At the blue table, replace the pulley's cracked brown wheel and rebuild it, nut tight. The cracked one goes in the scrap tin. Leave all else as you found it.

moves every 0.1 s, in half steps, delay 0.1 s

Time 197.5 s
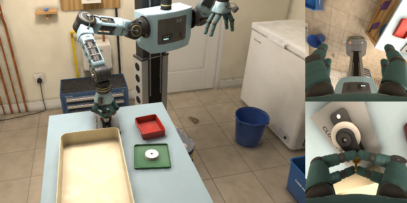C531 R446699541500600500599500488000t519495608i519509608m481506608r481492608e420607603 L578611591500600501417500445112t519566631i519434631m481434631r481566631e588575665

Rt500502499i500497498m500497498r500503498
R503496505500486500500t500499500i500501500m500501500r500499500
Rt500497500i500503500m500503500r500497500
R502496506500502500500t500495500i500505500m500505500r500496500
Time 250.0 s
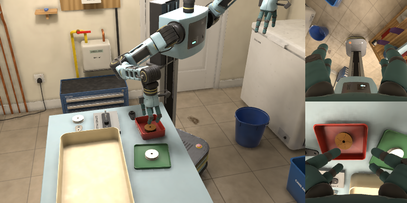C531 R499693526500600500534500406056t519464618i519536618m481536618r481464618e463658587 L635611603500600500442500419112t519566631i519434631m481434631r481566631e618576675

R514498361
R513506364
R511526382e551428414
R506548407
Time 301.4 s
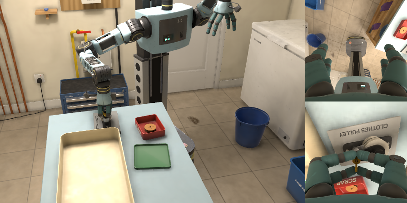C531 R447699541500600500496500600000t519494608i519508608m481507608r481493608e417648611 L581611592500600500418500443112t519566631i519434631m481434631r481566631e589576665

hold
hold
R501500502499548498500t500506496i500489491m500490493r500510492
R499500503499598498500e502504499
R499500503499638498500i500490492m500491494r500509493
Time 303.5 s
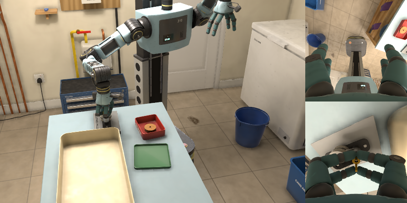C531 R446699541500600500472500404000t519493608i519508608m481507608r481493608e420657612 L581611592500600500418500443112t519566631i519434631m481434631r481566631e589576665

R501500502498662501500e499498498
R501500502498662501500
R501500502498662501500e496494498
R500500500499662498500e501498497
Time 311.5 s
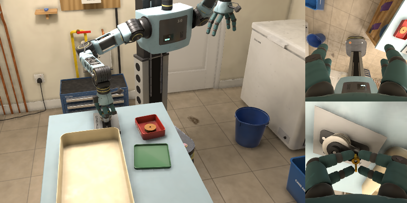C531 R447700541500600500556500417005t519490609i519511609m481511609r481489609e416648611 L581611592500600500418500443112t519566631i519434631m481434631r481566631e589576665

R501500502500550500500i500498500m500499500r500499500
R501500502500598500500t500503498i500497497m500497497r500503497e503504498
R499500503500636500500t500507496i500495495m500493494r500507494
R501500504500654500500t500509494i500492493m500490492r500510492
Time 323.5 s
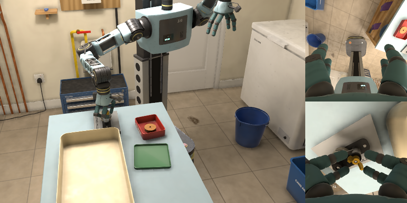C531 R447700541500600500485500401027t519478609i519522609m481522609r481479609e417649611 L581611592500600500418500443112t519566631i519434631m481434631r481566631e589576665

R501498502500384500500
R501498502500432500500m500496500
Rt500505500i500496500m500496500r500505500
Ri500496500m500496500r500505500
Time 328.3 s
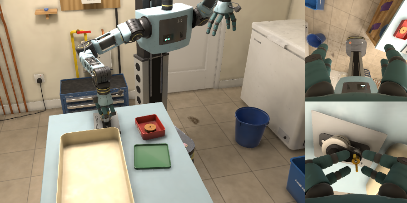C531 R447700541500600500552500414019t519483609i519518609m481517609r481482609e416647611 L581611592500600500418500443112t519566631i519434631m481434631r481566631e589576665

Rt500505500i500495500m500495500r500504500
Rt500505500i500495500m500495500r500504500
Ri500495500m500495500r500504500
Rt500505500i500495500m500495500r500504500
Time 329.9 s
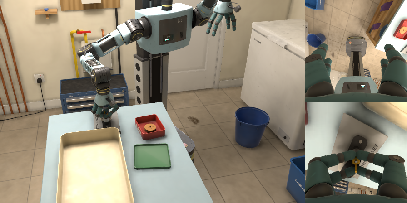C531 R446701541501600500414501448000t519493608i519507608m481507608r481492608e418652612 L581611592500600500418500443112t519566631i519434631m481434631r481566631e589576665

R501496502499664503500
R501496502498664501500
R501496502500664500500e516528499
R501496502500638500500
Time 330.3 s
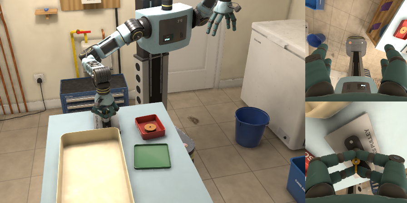C531 R446701541500600500406500535000t519493608i519507608m481507608r481492608e420657612 L581611592500600500418500443112t519566631i519434631m481434631r481566631e589576665

R501496502500592500500
Rt500503498i500496497m500495497r500504497
Rt500499500i500499500m500501500r500499500
Rt500498500i500502500m500502500r500498500
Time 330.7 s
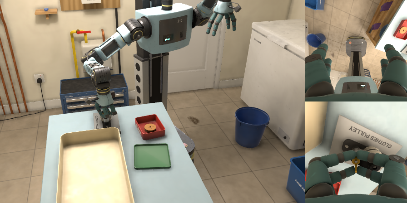C531 R447701541500600500442500582000t519493608i519507608m481507609r481492608e422660612 L581611592500600500418500443112t519566631i519434631m481434631r481566631e589576665

R501496502500502500500t500496500i500504500m500504500r500496500
R501498502500474500500t500490500i500511500m500511500r500490500
R501498502500426500500t500487500i500515499m500515499r500488500
R499498503500380500500t500491501i500510500m500511500r500491501
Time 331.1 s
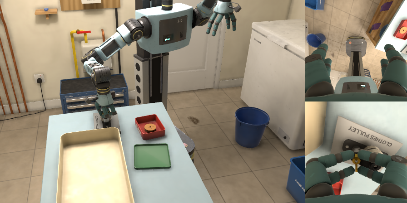C531 R447700541500600500443500582008t519488609i519512609m481512609r481488608e422660612 L581611592500600500418500443112t519566631i519434631m481434631r481566631e589576665

R499498503500352500500t500496500m500505500e483466497
R501498504500342500500
R499498503500338500500
R499498503500336500500
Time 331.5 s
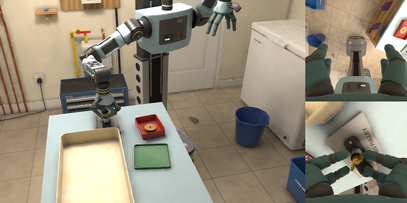C531 R447700541500600500407500536027t519479609i519522609m481522609r481479609e420656612 L581611592500600500418500443112t519566631i519434631m481434631r481566631e589576665

R501498502500336500500e488470496
R501498502499336498500
R502498503499334498500
R501498504500334500500
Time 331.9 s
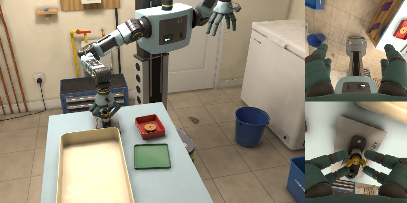C531 R447700540500600500420500441027t519479609i519522609m481522609r481479609e418651611 L581611592500600500418500443112t519566631i519434631m481434631r481566631e589576665

R499498503500334500500e493476497
R499498503500336500500r500499500
R499498503500336500500
R499498503500362500500t500505500i500495500m500495500r500505500
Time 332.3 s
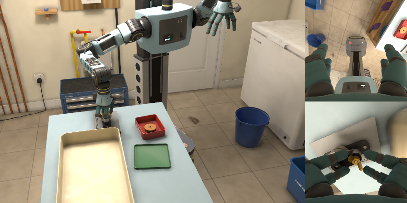C531 R447700541500600500497500400027t519479609i519522609m481522609r481479609e417648611 L581611592500600500418500443112t519566631i519434631m481434631r481566631e589576665

R501498502500408500500r500505500
R501498502t500505500m500495500r500505500
Rt500505500i500495500m500495500r500505500
Rt500505500i500495500m500495500r500505500
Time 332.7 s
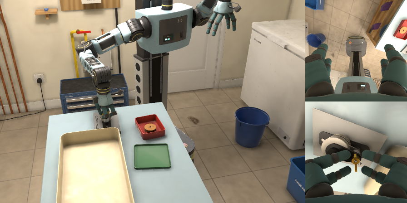C531 R447700540500600500554500416018t519483609i519518609m481517609r481483609e416647611 L581611592500600500418500443112t519566631i519434631m481434631r481566631e589576665

Rt500505500i500495500m500495500r500505500
Rt500505500i500495500m500495500r500505500
Rt500505500i500495500m500495500r500505500
Rt500505500i500495500m500495500r500505500
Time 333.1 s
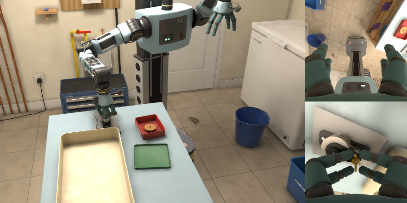C531 R447700540500600500556500417008t519489609i519513609m481513609r481488609e416647611 L581611592500600500418500443112t519566631i519434631m481434631r481566631e589576665

R499498503500510500500t500499500i500495500m500495500r500505500
R501498502500548500500i500495500m500497500r500499500
R501498502500592500500t500503498i500498498m500497498r500503498e502504499
R499498503500624500500t500507496i500496495m500494494r500506494
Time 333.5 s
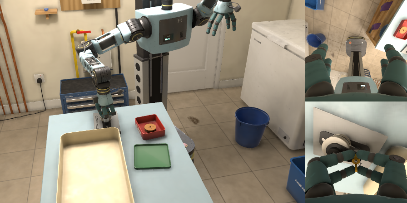C531 R447700541500600500550500414001t519490610i519507609m481508610r481492610e416647611 L581611592500600500418500443112t519566631i519434631m481434631r481566631e589576665

R501498504500638500500t500509494i500493493m500491492r500510492
R501498504500644500500r500510492e504510499
R501496502500646500500r500509493
R501496502500648500500t500506496
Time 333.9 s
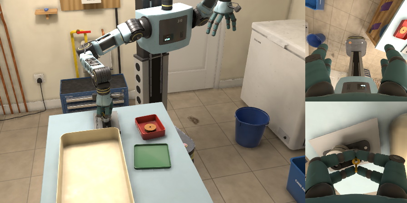C531 R447701541500600500493500400000t519493608i519507608m481507608r481492608e417649611 L581611592500600500418500443112t519566631i519434631m481434631r481566631e589576665

R501496502498642501500
R501496502498622501500e504512499
R501496502500600500500
R501496502500584500500
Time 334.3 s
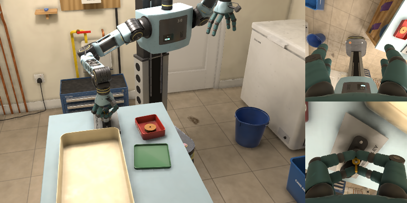C531 R447701541500600500419500441000t519493608i519507608m481507608r481493608e418652612 L581611592500600500418500443112t519566631i519434631m481434631r481566631e589576665

R501496502500576500500
R501496502500572500500
R501496502500570500500
R499496503500570500500
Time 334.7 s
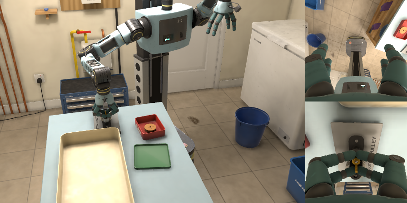C531 R447701541500600500403500476000t519493608i519507608m481508609r481493608e418654612 L581611592500600500418500443112t519566631i519434631m481434631r481566631e589576665

R499496503500570500500e503506498
R499496503500570500500
R501496502501572502500r500507495
R501496502501572502500
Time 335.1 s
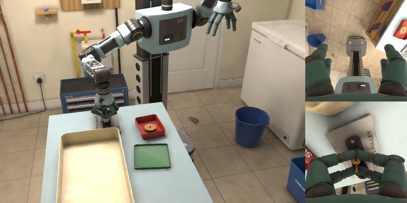C531 R447701541501600500402501518000t519492609i519507608m481508609r481494608e419655612 L581611592500600500418500443112t519566631i519434631m481434631r481566631e589576665

R501496502500568500500m500490492
R499498503500556500500
R501498504500542500500
R501498504500532500500
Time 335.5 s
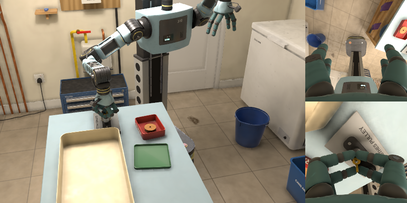C531 R447701541500600500415500552000t519492609i519506608m481510609r481495608e420657612 L581611592500600500418500443112t519566631i519434631m481434631r481566631e589576665

R499498503500528500500
R499498503500500500500i500494495m500488491r500504496
hold
hold
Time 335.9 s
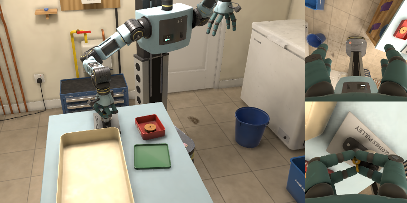C531 R447701541500600500422500563000t519491609i519506607m481510609r481495608e421658612 L581611592500600500418500443112t519566631i519434631m481434631r481566631e589576665

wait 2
R501496502i500495496m500490492
Rt500503498i500498498m500495496r500502498
R501494502t500499500i500501500m500501500r500499500
Rt500497500i500502500m500503500r500497500
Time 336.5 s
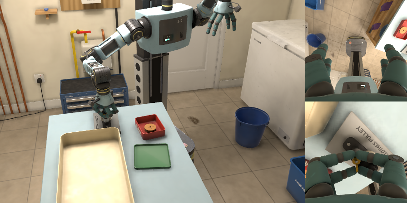C531 R447700541500600500419500559000t519491609i519506608m481510609r481494608e421658612 L581611592500600500418500443112t519566631i519434631m481434631r481566631e589576665

R501492504t500495500i500504500m500504500r500495500
R501490504t500488499i500514500m500512499r500485500
R501480504t500488500i500515501m500513500r500485501
R499464503m500509500
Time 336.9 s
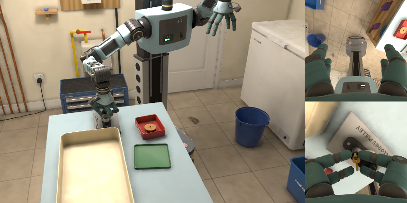C531 R447699541500600500420500560015t519482609i519514608m481517609r481485608e421658612 L581611592500600500418500443112t519566631i519434631m481434631r481566631e589576665

R501440504t500497500m500503500
R501416509e490466488
R507400524e481456496
R511392543e473446503
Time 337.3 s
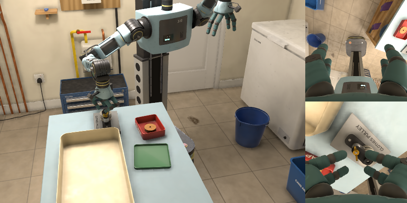C531 R447690541500600500420501560030t519477609i519523609m481523609r481477609e420656611 L581611592500600500418500443112t519566631i519434631m481434631r481566631e589576665

R516396557e475450509
R518404560e479458509
R516424554e482464509
R512444540e486468507
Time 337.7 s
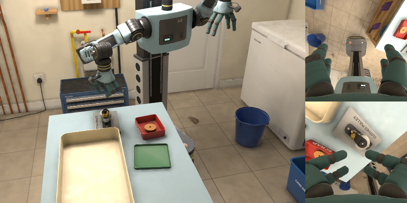C531 R449674549500600499420501560030t519477609i519523609m481523609r481477609e416649612 L581611592500600500418500443112t519566631i519434631m481434631r481566631e589576665

R508466526e491476504
R504482514
hold
hold
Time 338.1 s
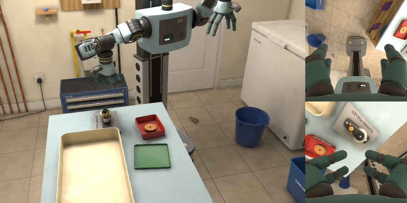C531 R450669553500600500420500560030t519477609i519523609m481523609r481477609e415645613 L581611592500600501418500443112t519566631i519434631m481434631r481566631e589576665

hold
hold
hold
hold
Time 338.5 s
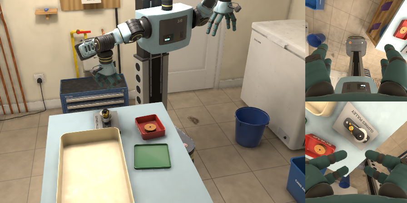C531 R450669553500600500420500560030t519477609i519523609m481523609r481477609e415645613 L581611592500600500418500443112t519566631i519434631m481434631r481566631e589576665

hold
hold
hold
hold
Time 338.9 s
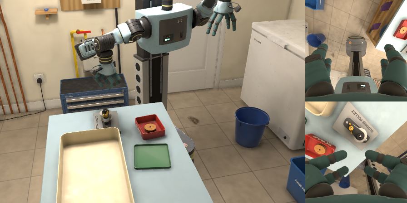C531 R450669553500600500420500560030t519477609i519523609m481523609r481477609e415645613 L581611592500600500418500443112t519566631i519434631m481434631r481566631e589576665

done
